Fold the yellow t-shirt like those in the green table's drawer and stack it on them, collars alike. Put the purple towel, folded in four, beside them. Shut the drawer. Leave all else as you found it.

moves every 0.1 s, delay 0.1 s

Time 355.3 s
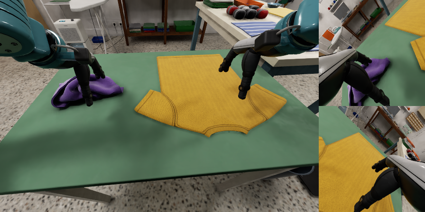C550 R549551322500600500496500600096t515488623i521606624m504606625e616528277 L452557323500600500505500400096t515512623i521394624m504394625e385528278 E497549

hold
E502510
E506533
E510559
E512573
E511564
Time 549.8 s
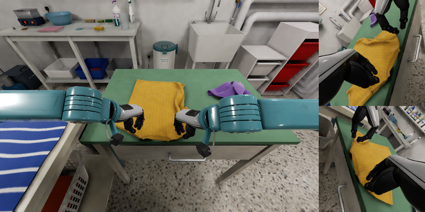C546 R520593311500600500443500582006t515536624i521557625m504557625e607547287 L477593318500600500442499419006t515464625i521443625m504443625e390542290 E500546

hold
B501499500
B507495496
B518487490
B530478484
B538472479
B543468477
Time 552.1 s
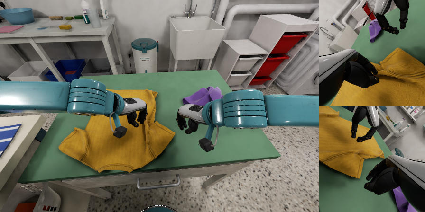C550 R524592311500600500448500586006t515536624i521557625m504557625e610546281 L482592320500600500437499422006t515464625i521443625m504443625e393541298 E504550

hold
hold
hold
hold
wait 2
R498501502500499500500t500494500i500505500m500506500 L503500510500503500500t500505500i500495500m500495500
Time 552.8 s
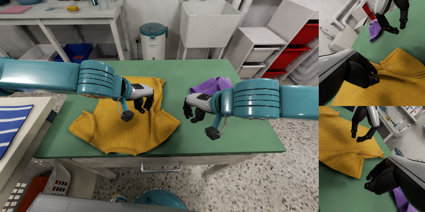C553 R527591311500600500452500587006t515536624i521557625m504557625e612546278 L485591321500600500434499425006t515464625i521443625m504443625e396540302 E506553

R496501503500497500500t500489500i500511500m500511500 L507500521500506500500t500510500i500490500m500490500
R493502505500496500500t500485500i500515500m500513500 L510500531500508500500
R492502506500495500500m500511500 L511500537500509500500
R492502506500495500500 L512500539500510499500
R492501505500495500500 L513500539500510499500
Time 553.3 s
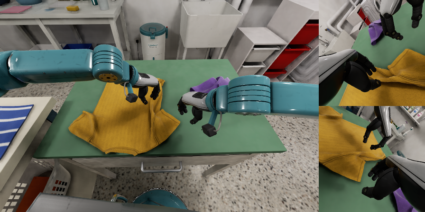C553 R524592313500600500445500584037t515521624i521573625m504573625e609546280 L491591337499600499424499435025t515473624i521433625m504433625e401540305 E506553

R491501506500495500500 L513500540501510500500e521497511
R492502506500495500500 L512500540501511500500
R492502506500495501500 L512500540501511499500
R493502505500495501500 L512500539501510499500
R493503505500494500500 L512500540501510500500
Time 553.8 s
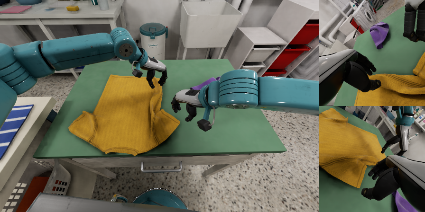C553 R519593317500600500437500578038t515520624i521573625m504574625e607546282 L498591359500600499413500452026t515473624i521433625m504433625e415541311 E506553

R494504504500495500500 L512501540501510500500
R493508505500496500500 L512506539501509500500
R493513505500497500500 L512511535501507500500
R495514503 L509513525
R498512501 L505512515
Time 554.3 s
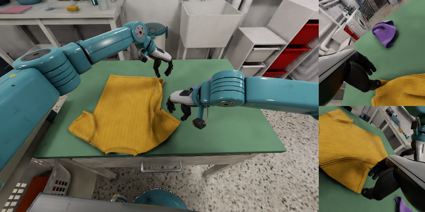C553 R516598319500600500432501573038t515520624i521573625m504574625e604549284 L505595377501600499406500465026t515473624i521433625m504433625e439545314 E506553

R500507500 L502507508
hold
hold
L499500500
hold
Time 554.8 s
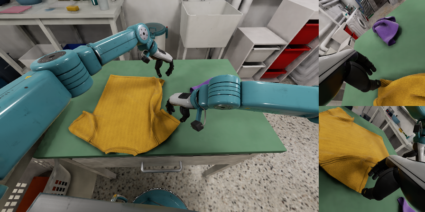C553 R516600319500600500432500574038t515520624i521573625m504574625e604550284 L505597379500600500407500464026t515473624i521433625m504433625e442546314 E506553

hold
L500499500
R500499500e501502503 Le495501503
Re502505505 Le491504506
Re502508507 Le489507507
Re502509507 L500498500e489508507
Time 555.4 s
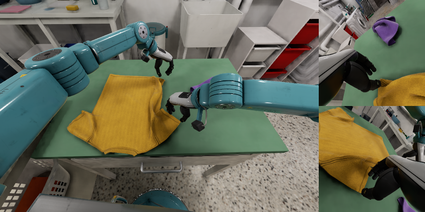C553 R516597317500600500432500574038t515520624i521573625m504574625e604549284 L505593377500600500407500464026t515473624i521433625m504433625e439544314 E506553

Re501509508 Le490509508
Re501510509 Le491510508
Re501510509 Le492510508
R500500500e501508508 L500500501e493508507
Re500506506 L500500500e495507505
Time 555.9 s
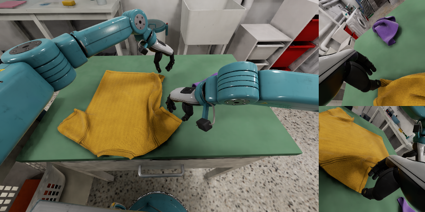C553 R515586312500600500432500574038t515520624i521573625m504574625e604544284 L504583373500600500407500464026t515473624i521433625m504433625e433539313 E506553

R500501500e500505504 L500501500e498505503
Re500503502 Le499503502
hold
hold
R499501500500496500500 L501501500500501500500
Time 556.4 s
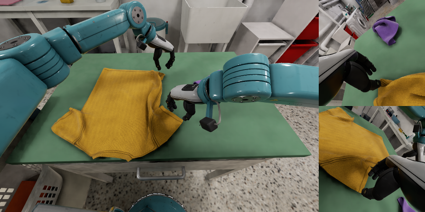C553 R515583311500600500432500574038t515520624i521573625m504574625e604542283 L504580371500600500407500464026t515473624i521433625m504433625e432537313 E506553

R498502499500491500500 L502502501500502500500
R498502499500488500500 L502503502500503500500
R498502499500486500500 L502503502500504500500
R498502499500484500500 L503504502500504500500
R498503499500484501500 L502504502500504500500
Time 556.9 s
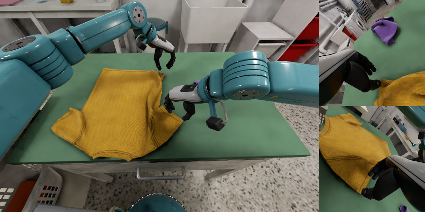C553 R514584310500600500419500559038t515520624i521573625m504574625e605542282 L505581372500600500405500469026t515473624i521433625m504433625e436538313 E506553

R498503499500485501500 L502504502500503500500
R499502499500486500500 L502505502500503500500
R499504499500490500500 L502508502
R499507499500495500500 L501511501500501501500
R499507500 L500511501
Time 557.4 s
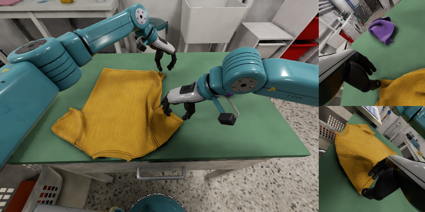C553 R513586310500600500407500538038t515520624i521573625m504574625e605544282 L506584373500600500403500474026t515473624i521433625m504433625e440540313 E506553

R500505500 L500508501500500500500
L500504500
hold
hold
hold
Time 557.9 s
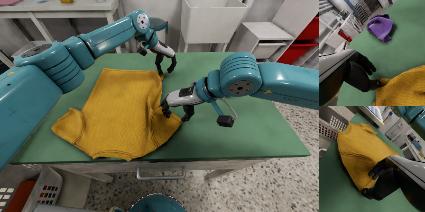C553 R513587310500600500407500537038t515520624i521573625m504574625e605544282 L506587373500600500403500474026t515473624i521433625m504433625e440541313 E506553

hold
R500501500 L500501500
R500504500 L500504500
R500506500 L500506500
R500506500 L500506500
R500505500 L500505500
R500504500 L500505500
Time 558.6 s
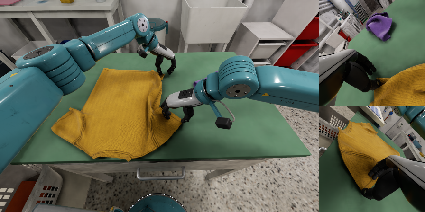C553 R513590310500600500407500537038t515520624i521573625m504574625e605546282 L506589373500600500403500474026t515473624i521433625m504433625e440542313 E506553

R500503500 L500504500
R500503500 L500503500
R500503500 L500503500
R500504500 L500503500
L500503500
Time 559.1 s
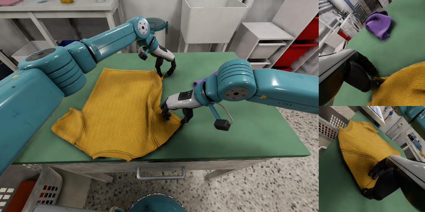C553 R513591310500600501407499537038t515520624i521573625m504573625e605547282 L506591373500600500403500474026t515473624i521433625m504433625e440543313 E506553

L500504500
L500504500
R500503500
Lt501501500
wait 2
Rm501501500
Rm501501501
hold
Ri500501501
R500504500t500505500i500496500m500495500 Lt501496500i500504500m500505500
R499503501i500495500 L498503500
R498503501i500495500m500495500 L497503499i500505500m500505500
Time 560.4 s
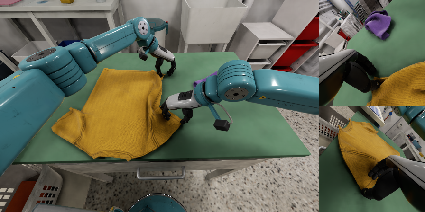C553 R513591310499600501407499537034t515522624i521571625m505571625e605547282 L506591373500600500403500474023t515473624i521435625m504435626e440543313 E506553

R498503501t500504500i500495500m499495500 L497504499t500496500i500505500m500506500
R498503501t500504500i500495500m499496500 L497503499t500497500i500505500m500505500
R498504501i500495500m500495500 L497503499t501497501i500505500m500506500
R498503501t500504500i500495500m500495500 L497503500t501497501i500505500m500506500
R498503501t500504500i500495500m500496500 L497504500t501497501i500505500m500506500
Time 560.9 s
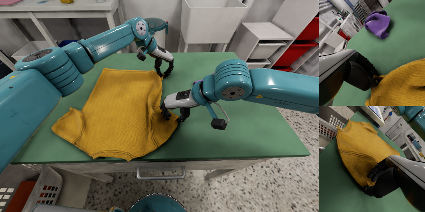C553 R511591311499600501407499537021t515528624i521564625m504563625e604547283 L505591372500600500403500474009t514466624i521442625m504443626e438544313 E506553

R498504501t500504500i500495500m500495500 L497504500t500495500i500505500m500506500
R498504501t500504500i500495500m500495500 Lt500495500i500505500m500506500
R498503501t500504500i500495500m500496500 Lt500495500i500506500m500506500
R498503501t500504500i500495500m500495500 Lt500494500i500507499m500504499
R498504501t500504500i500494500m500495500 Lt501491498i499507498m500504498
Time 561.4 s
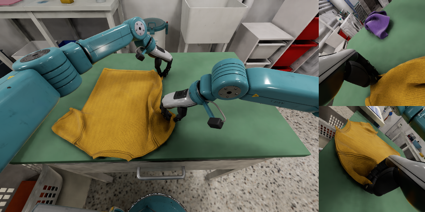C553 R510591311499600501407499537008t515534624i521557626m504556625e602547284 L504591372500600500403500474000t515462625i521447626m504451627e437544313 E506553

Rt500505500i500494500m500495500 Lt502480492i498514494m501508495
Rt500505500i500494499m500495500 Lt503470486i497521490m501510494
R501503500t500506500i500494499m500495500 L500504500t504469485i498523489m501509495
Rt500507499i500498499m500495500
Rt500513496i499491497m500496498
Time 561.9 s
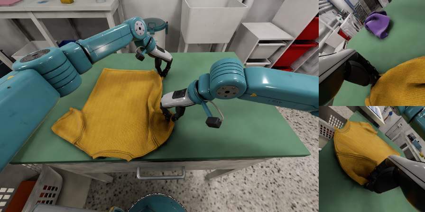C553 R509591311500600501407499537000t516536626i521552626m504550626e602547285 L504591372500600500403500474000t515460625i522448626m505457623e437544313 E506553

Rt502524490i498483493m501493496
Rt503532485i498477489m501490494
hold
hold
hold
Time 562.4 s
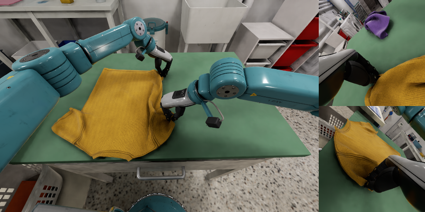C553 R509591311500600500407500537000t515539625i521551626m503546624e602547285 L504591372500600500403500474000t515459625i522448626m505459622e437544313 E506553

hold
Ri498478489
hold
R501500500 L501501501
R502498500 L502498502
R505496498499501500500 L503496503
R507494496499502500500 L503495504
R507495495500503500500 L503496504500499500500
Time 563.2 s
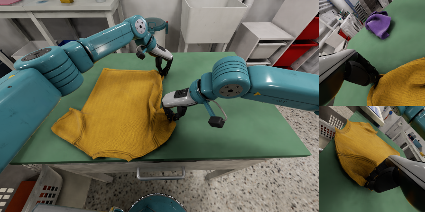C553 R511589310500600500408500539000t515539625i521551626m503546624e603546283 L505589373500600500403500474000t515459624i522448626m505459622e439543313 E506553

R508498495500504500500 L503497504500498500500
R509499495500504500500 L503498504500498500500
R509499495500504500500 L503499504500498499500
R509499495500504500500 L503499505500498500500
R509499494499504500500 L503499505500498500500
